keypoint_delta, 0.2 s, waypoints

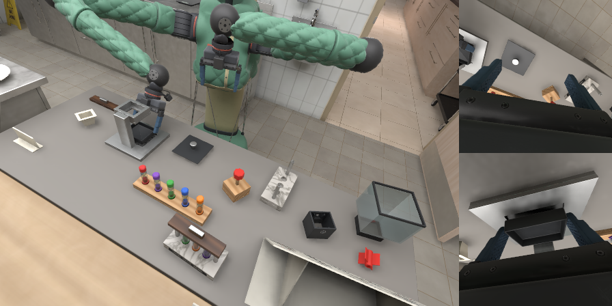R -278 642 765, -23 86 -46, 89 0 -45, 99. L 11 421 764, 0 100 0, 98 0 -21, 110. Base. Camera 687, 8 70 71, 99 -12 0

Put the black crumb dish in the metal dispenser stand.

R500501499508500498494499504 L500500500 B500500500
